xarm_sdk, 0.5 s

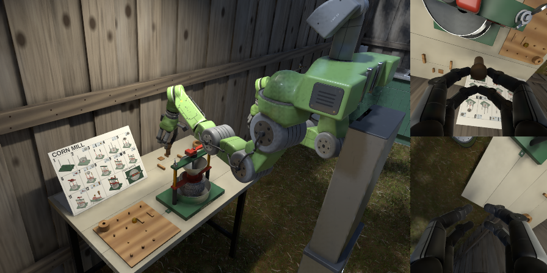R 458 -378 290, 8 -11 -99, 82 57 0, 19, tips 18 -18 146, 18 18 146, -18 18 146, -18 -18 146. L 664 81 284, 21 5 -98, -27 96 -1, 25, tips 18 20 146, 18 -21 146, -18 -7 141, -18 5 141. Base. Camera -210 862 932, 56 -69 -46, -75 -66 7
right.set_servo_cartesian([457.9, -378.1, 290.1, -180.0, 8.0, 124.6])
right.set_gripper_position(131)
right.move_thumb(18.2, -17.8, 146.3)
right.move_index(18.4, 17.6, 146.3)
right.move_middle(-18.4, 17.8, 146.0)
right.move_ring(-18.4, -17.6, 146.5)
left.set_servo_cartesian([663.8, 81.5, 283.8, -179.7, 12.5, -164.3])
left.set_gripper_position(168)
left.move_thumb(18.0, 20.2, 146.2)
left.move_index(18.4, -20.7, 146.3)
left.move_middle(-18.4, -6.6, 141.5)
left.move_ring(-18.4, 4.8, 141.2)
base.move(0.0, 0.0, 0.0)

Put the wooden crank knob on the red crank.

right.set_servo_cartesian([458.1, -378.1, 290.1, -180.0, 8.0, 124.6])
right.set_gripper_position(133)
right.move_thumb(18.2, -17.9, 146.3)
right.move_index(18.4, 17.9, 146.3)
right.move_middle(-18.4, 18.0, 146.1)
right.move_ring(-18.4, -18.0, 146.4)
left.set_servo_cartesian([628.5, -11.3, 362.9, -179.7, 12.0, -164.2])
left.set_gripper_position(70)
left.move_thumb(19.0, 2.2, 139.2)
left.move_index(17.4, 5.3, 135.3)
left.move_middle(-18.4, 2.2, 136.7)
left.move_ring(-18.4, -4.1, 137.1)
base.move(-0.1, 0.0, 0.0)
